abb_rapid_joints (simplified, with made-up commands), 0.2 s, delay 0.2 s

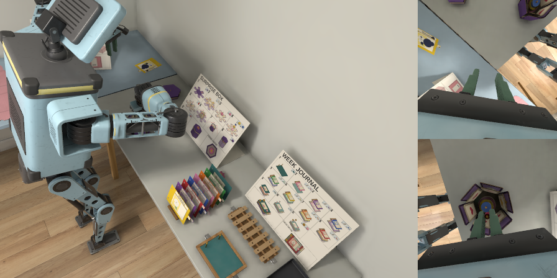R joints 95 19 -104 108 -104 63 2, 364 19 119, 0 24 -97, 100 1 1, 11. L joints 118 71 -93 125 -80 95 -6, 363 328 315, 0 -1 -100, -86 -51 0, 37. Torso joints 492. Base. Camera -120 -1046 1267, 46 49 -74, 82 -56 13
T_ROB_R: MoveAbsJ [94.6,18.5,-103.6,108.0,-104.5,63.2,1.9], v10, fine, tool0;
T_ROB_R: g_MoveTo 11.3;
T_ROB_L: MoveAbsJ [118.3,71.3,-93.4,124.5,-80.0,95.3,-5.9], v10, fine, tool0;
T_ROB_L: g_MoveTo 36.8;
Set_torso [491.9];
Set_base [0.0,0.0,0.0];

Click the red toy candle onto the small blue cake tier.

T_ROB_R: MoveAbsJ [90.9,16.5,-105.6,105.1,-108.4,61.2,2.6], v100, fine, tool0;
T_ROB_R: g_MoveTo 7.6;
T_ROB_L: MoveAbsJ [118.3,71.3,-93.4,124.5,-80.0,95.3,-5.8], v10, fine, tool0;
Set_base [-0.1,-0.1,0.0];
